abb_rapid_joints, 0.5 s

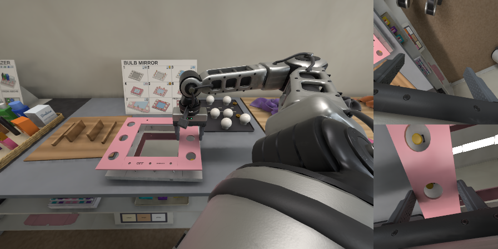R joints 121 82 -124 129 -89 85 -86, 322 -322 84, 0 0 -100, 74 67 0, 77. L joints 146 47 -96 104 138 -113 65, 293 198 396, 0 0 -100, 0 100 0, 110. Torso joints 343. Base. Head -48 39. Camera 98 -64 427, 52 -57 -64, -74 -68 0
T_ROB_R: MoveAbsJ [121.1,81.6,-123.9,128.9,-88.6,84.8,-86.1], vmax, fine, tool0;
T_ROB_R: g_MoveTo 76.6;
T_ROB_L: MoveAbsJ [146.4,47.2,-96.0,103.8,138.0,-113.5,65.0], vmax, fine, tool0;
T_ROB_L: g_MoveTo 110.0;
Set_torso [343.3];
Set_base [0.0,0.0,0.0];
Set_head [-47.5,39.4];

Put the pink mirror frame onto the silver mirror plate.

T_ROB_R: MoveAbsJ [121.1,81.7,-123.7,128.8,-88.6,84.4,-86.2], vmax, fine, tool0;
T_ROB_R: g_MoveTo 66.5;
T_ROB_L: MoveAbsJ [146.5,47.5,-96.0,104.0,138.0,-113.6,65.0], vmax, fine, tool0;
Set_base [0.2,0.1,-1.2];
